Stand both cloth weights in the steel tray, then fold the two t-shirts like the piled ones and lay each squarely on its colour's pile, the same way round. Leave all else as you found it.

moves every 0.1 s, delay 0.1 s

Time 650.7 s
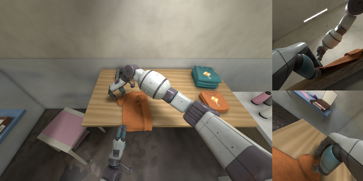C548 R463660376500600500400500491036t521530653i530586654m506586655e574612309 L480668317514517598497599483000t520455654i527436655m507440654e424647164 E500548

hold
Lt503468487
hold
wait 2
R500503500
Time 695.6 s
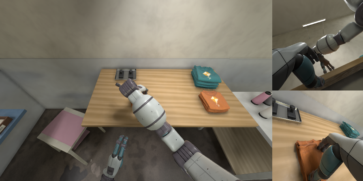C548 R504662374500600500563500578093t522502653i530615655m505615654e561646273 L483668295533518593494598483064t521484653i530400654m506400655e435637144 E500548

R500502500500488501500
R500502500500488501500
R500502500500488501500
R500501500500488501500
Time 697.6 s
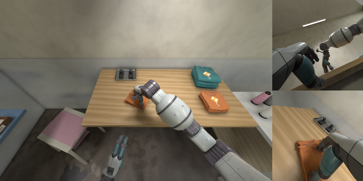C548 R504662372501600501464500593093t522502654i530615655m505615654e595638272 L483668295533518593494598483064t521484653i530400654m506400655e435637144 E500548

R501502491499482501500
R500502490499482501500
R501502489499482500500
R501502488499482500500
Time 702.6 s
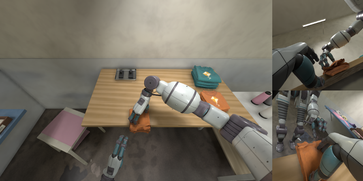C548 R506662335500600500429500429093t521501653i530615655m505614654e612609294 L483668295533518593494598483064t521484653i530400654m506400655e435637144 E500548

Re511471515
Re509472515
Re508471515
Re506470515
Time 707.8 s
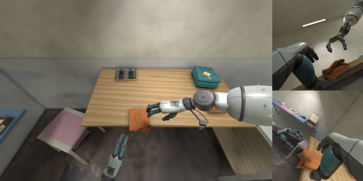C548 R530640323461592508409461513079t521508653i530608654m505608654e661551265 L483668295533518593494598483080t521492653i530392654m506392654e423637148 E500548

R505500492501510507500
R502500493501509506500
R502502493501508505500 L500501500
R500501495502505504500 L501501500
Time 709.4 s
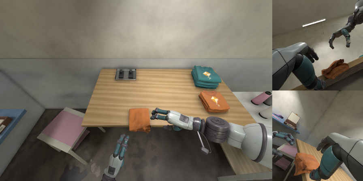C548 R532641315447580529428440535079t521508653i530608654m505608654e667573231 L484668295533518593494598483080t521492653i530392654m506392654e424638148 E500548

R501502496502503502500 L501500500
R499502496502503503500
R499502496502503502500
R501502496502503502500
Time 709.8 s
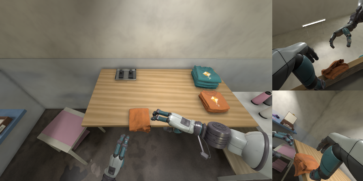C548 R533641313446577534432436536079t521508653i530608654m505608654e666580222 L484668295533518593494598483080t521492653i530392654m506392654e424638148 E500548

R500502495503504503500 L501500501
R500505492503506504500
R500505491504507505500 L501500500
R501505491504507505500
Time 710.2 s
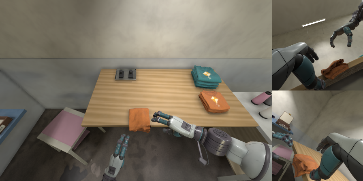C548 R533643310445573541438431539079t521508653i530608654m505608654e661593205 L484668296533518593494598483080t521492653i530392654m506392654e424638148 E500548

R501507490505508506500e469539444 L501500500
R500509488506509507500e457545433 L502500501
R500511486506511508500e447545429
R500511486506511508500e439540432 L502500500
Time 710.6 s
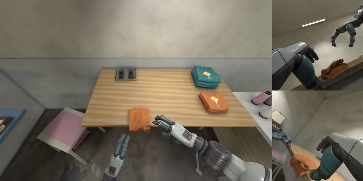C548 R533645307444565551449424540079t521508653i530608654m505608654e650606186 L485668296533518593494598483080t521492653i530392654m506392654e424638148 E500548

R500512487506511508500e433536436 L502500501
R499513489507511508500e428531443 L503500501
R499514490507512508500e424527450 L503501501
R497514490508511508500e421524458 L504500501
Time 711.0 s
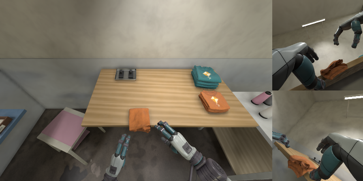C548 R534650302447551568467414539079t521508653i530608654m505608654e613624153 L486668296533518593494598483080t521492653i530392654m506392654e425639149 E500548

R493520490510511507500e418522466 L505502501e498502504
R489523491511511507500 L506500502e496503506
R484527492511511507500 L508501503e496503507
R479528494511511506500 L510502503e499504507
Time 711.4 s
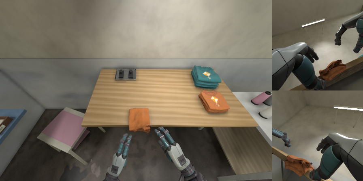C548 R531658298455534583483406529079t521508653i530608654m505608654e577632142 L489668297533518593494598483080t521492653i530392654m506392654e424639151 E500548

R476525498510509505500e439514505 L511501504
R476522503507507504500e457513511 L511501505
R480515508504505502500e473511513 L510501505e502505507
R485510508502502501500e489508511 L508501504e497504507
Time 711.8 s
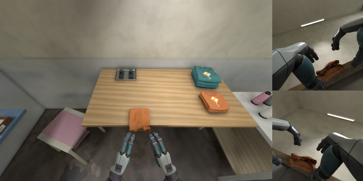C548 R521668298465519592494402518079t521508653i530608654m505608654e555638145 L493669299533518593494598483080t521492653i530392654m506392654e426642153 E500548

R492504505e500504506
Re503501501
hold
hold
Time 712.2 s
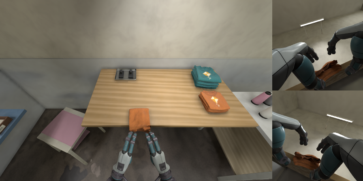C548 R518669300466517592494401516079t521508653i530608654m505608654e555639147 L495669299533518593494598483080t521492653i530392654m506392654e425642154 E500548

R505498500498497499500e509499500
R511497501497492497500e519499500
R518495502495488496500e535499503
R522494502494485496500e550498506
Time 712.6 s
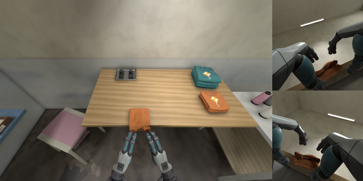C548 R521669300461520590491402518079t521508653i530608654m505608654e559639147 L495669299533518593494598483080t521492653i530392654m506392654e425642154 E500548

R523493502493484496500e557497510
R523493503493484495500e557496513
R522492504494484495500e556494517
R522493504493484495500e554493520
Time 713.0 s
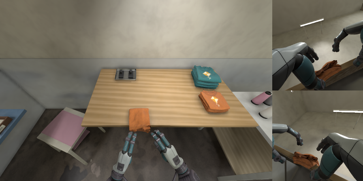C548 R529666300444532576480405524079t521508653i530608654m505608654e582637151 L494669299533518593494598483080t521492653i530392654m506392654e425642154 E500548

R520493504493485495500e550491520
R517492505492487493500e549489521
R511488508491491490500
R506487509490494487500
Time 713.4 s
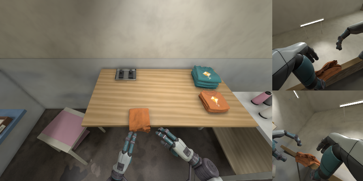C548 R538663302432547556463412530079t521508653i530608655m505608654e611631162 L494669299533518593494598483080t521492653i530392654m506392654e425642154 E500548

R503486510490496486500
R503487510490496486500e566463538
R503487510491496486500e561461543
R503488509492496487500e557457549
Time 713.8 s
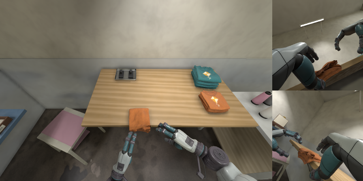C548 R540658305441568543444427539079t521508653i530608654m505608654e639616178 L494669299533518593494598483080t521492653i530392654m506392654e425642154 E500548

R502488509492496488500e554452555
R501489509492497489500e549447560
R501490508492497489500e541445561
R502490507492497490500e529452554
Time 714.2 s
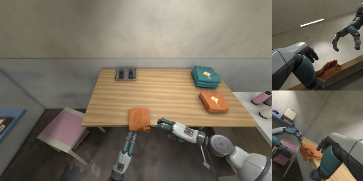C548 R541655308451581532431441543079t521508653i530608654m505608654e656599198 L494669299533518593494598483080t521492653i530392654m506392654e425642154 E500548

R503490507493497490500
R502493506494501492500
R500496503495508495500
R498498501497513498500
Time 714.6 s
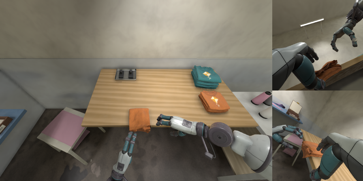C548 R542652311463590523423457546079t521508653i530608654m505608654e664585215 L495670299533518593494598483080t521492653i530392654m506392654e425642154 E500548

R498499501499516498500
R499500502499517498500
R500500502499518498500
R500500502498519498500
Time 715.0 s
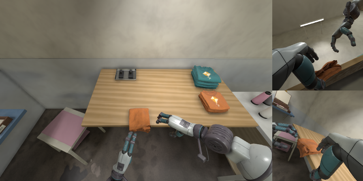C548 R542651312472592527435461566079t521508653i530608654m505608654e650609196 L494669300533518593494598483080t521492653i530392654m506392654e425642154 E500548

R499500502498519498500
R498500502499518498500
R497502499502515499500
R495504495506512502500
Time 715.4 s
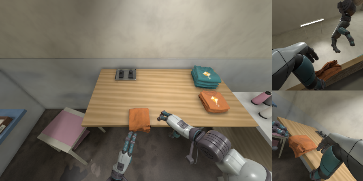C548 R542651313481593531454464581079t521508653i530608654m505608654e627629182 L495669299533518593494598483080t521492653i530392654m506392654e425642154 E500548

R494507491511508504500
R494509488515504505500
R493511486517503506500
R493511486517502507500
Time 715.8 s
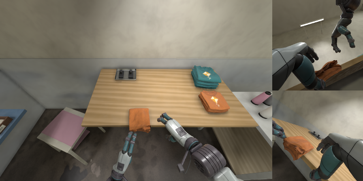C548 R540653311480587546465450579079t521508653i530608654m505608654e615631166 L495669300533518593494598483080t521492653i530392654m506392654e425642154 E500548

R493511487517502507500
R493511487517502507500
R492512487517503507500
R491512488517503507500
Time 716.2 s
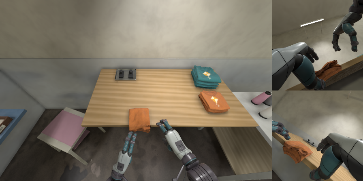C548 R537657306474570566474429565079t521508653i530608655m505608654e604627149 L495669299533518593494598483080t521492653i530392654m506392654e425642154 E500548

R486515490517501507500
R481518493517500507500
R478519495517500507500
R477519495517500506500
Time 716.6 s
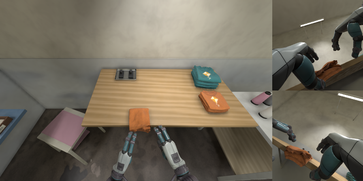C548 R531662302470548582484412545079t521508653i530608654m505608654e593629145 L495669300533518593494598483080t521492653i530392654m506392654e425642154 E500548

R479517495515500505500
R482515496513500505500
R486511498510499504500
R489509499507499503500
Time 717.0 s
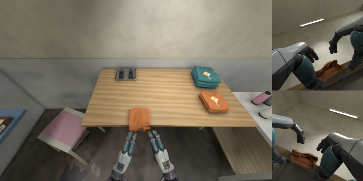C548 R521669300467522592492403521079t521508653i530608655m505608654e582638152 L495669299533518593494598483080t521492653i530392654m506392654e425642154 E500548

R495505499504500501500
hold
L500500500
hold
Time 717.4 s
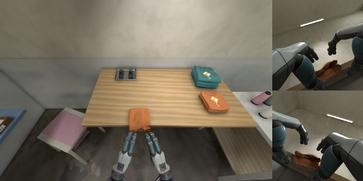C548 R519670300466517593494401516079t521508653i530608655m505608654e580640153 L495669299533518593494598483080t521492653i530392654m506392654e425642154 E500548

R500500501
R498501504 L500503504
R497501508 L500505508
R496501512 L500507512501500500500
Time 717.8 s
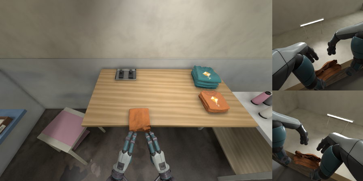C548 R518670301466517593494401516079t521508653i530608655m505608654e580641155 L495670301533518593494598484080t521492653i530392654m506392654e426643156 E500548

R496501516499499500500 L500508516
R498501519 L500505519
R500501520 L500503519
R500500519 L500501519
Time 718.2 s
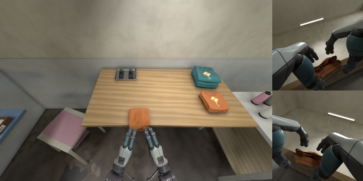C548 R517671308465518592494402517079t521508653i530608655m505608654e580643159 L494673308533517593494599484080t521492653i530392654m506392654e426646161 E500548

R500500519 L500500519
R500500518 L500499518
R501499516 L501499516
R501499512 L501498512
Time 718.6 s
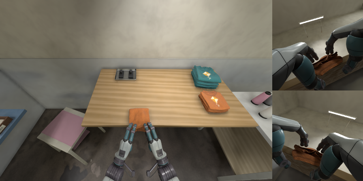C548 R517671316465518592494402517079t521508653i530608655m505608654e579647165 L494673316533517593494599484080t521492653i530392654m506392654e427649167 E500548

R500500508 L500498508500500499500
R500500504 L500499504
hold
hold
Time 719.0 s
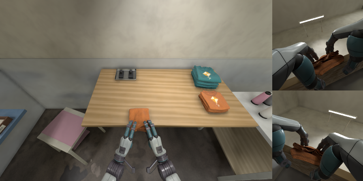C548 R517670319465518592494402517079t521508653i530608655m505608654e579648168 L495672319533517593495599484080t521492653i530392654m506392654e428651170 E500548

R500500500
Rt500502500i500498500m500499500 Lt500497500i500502500m500501500
R500500499t500505500i500495500m500495500 L499499499t500493500i500505500m500505500
R500499498t500505500i500495500 L499499498i500506500
R500499498t500504500i500495500m500495500 L500499498t500495500i500505500m500505500
R500499497t500504500i500495500m500495500 L501498497t500496500i500505500m500505500
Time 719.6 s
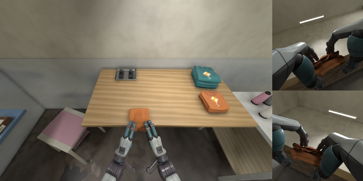C548 R517670319465518592494402517072t521512653i530604654m506604654e579648168 L494672319533517593495599484071t521487653i530396654m506395655e428650170 E500548

R500499497t500504500i500495500m500495500 L500498497i500505500m500505500
R500499497t500504500i500495500m500495500 L500498497t500497500i500505500m500505500
R500499498t500504500i500495500m500496500 L500499498t500496500i500505500m500505500
R500499498t500504500i500495500m500495500 L500499498i500505500m500505500
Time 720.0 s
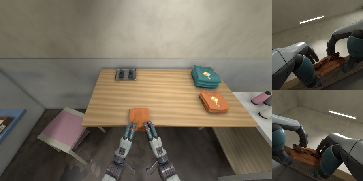C548 R517670317465518592494402517060t521516653i530597655m506598654e579647167 L495671317533517593495599484060t521482653i530403654m506402655e428650169 E500548

R500499499t500504500i500495500m500496500 L500499499t500496500i500505500m500505500
R500499499t500504500i500495500m500496500 L500498499t500496500i500505500m500505500
R500498499t500504500i500495500m500496500 Lt500496500i500505500m500505500
Rt500504500i500495500m500496500 L500498500t500496500i500505500m500505500
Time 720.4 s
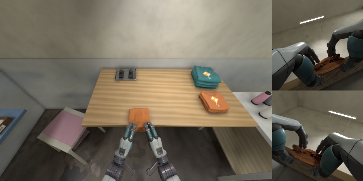C548 R517669317465518592494402517050t521521653i530591655m506592654e579647166 L495670317533517593495599484049t521478653i530409654m506408655e428649168 E500548

R500498500t500504500i500495500m500496500 L500498500t500496500i500505500m500505500
Rt500505500i500495500m500496500 L500498500t500496500i500505500m500505500
R500499500t500505500i500495500m500496500 L500498500t500496500i500505500m500505500
R500499500t500505500i500495500m500496500 L500497500t500496500i500505500m500505500
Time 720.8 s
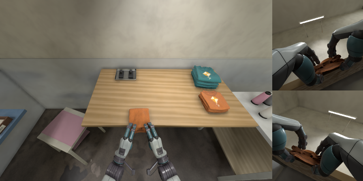C548 R517669317465518592494402517040t522526653i530585655m506587654e579647166 L495669317533517593495599484038t521473653i530415655m506415655e427649168 E500548

R500498500t500505500i500495500m500496500 Lt500495500i500505500m500505500
Rt500505500i500495500m500496500 L500498500t500495500i500505500m500505500
R500499500t500505500i500495500m500496500 L500498500t500495500i500505500m500505500
R500499500t500505500i500495500m500496500 L500498500t500495500i500505500m500505500
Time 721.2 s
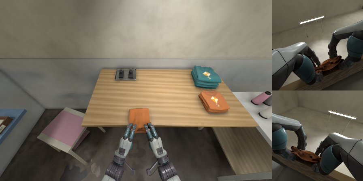C548 R517668317465518592494402517030t522531654i530580655m506583654e579647166 L495669317533517593495599484028t522469653i530421655m506420655e427649167 E500548

R500498500t500505500i500495500m500496500 L500498500t500495500i500505500m500505500
Rt499505500i500494500m500496500 L500498500t500495500i500505500m500506500
R500499501t499505500i500494500m500496500 L500498500t500495500i500505500m500506500
R500499501t500506500i500494500m500495501 L500498500t500495500i500505500m500506500
